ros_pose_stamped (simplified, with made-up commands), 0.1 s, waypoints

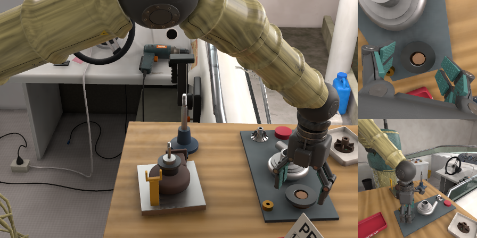R 842 -372 872, 0 -1 -100, 61 -79 1, 90. Base. Camera 291 -1062 1597, 29 79 -54, 94 -34 0
pose: {position: {x: 0.8424, y: -0.3720, z: 0.8723}, orientation: {x: 0.946, y: 0.324, z: -0.002, w: 0.004}}
gripper: {position: 0.0899}
base: {forward: 0.0000, left: 0.0000, turn_left: 0.000}

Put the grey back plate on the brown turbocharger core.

pose: {position: {x: 0.8429, y: -0.3727, z: 0.8583}, orientation: {x: 0.946, y: 0.324, z: -0.002, w: 0.004}}
base: {forward: 0.0002, left: 0.0000, turn_left: 0.000}
